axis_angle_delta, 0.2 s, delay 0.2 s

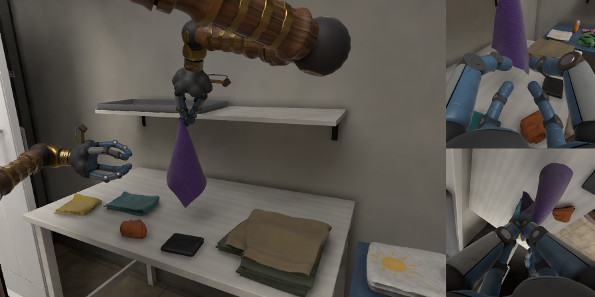R 642 -47 394, 28 32 -91, -94 30 -18, 0, tips 0 -7 182, 10 1 183, 3 13 182, -12 1 181. L 506 142 249, 49 -86 -13, -57 -43 70, 44, tips 0 32 179, 32 0 179, 0 -32 179, -32 0 179. Base. Camera -216 -629 545, 85 45 -25, 46 -89 -3

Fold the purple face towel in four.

right position: 0.0 0.0 0.0; gripper: 0.0; thumb: 0.0 2.4 -1.3; index: -3.2 -0.1 -1.9; middle: -0.4 -3.1 -2.0; ring: 2.8 -0.1 -1.8
left position: 0.0 0.0 0.0; gripper: 4.4; thumb: 0.0 -0.1 0.0; index: 0.0 0.0 0.0; middle: 0.0 0.0 0.0; ring: 0.0 0.0 0.0
base: 0.0 0.0 0.0
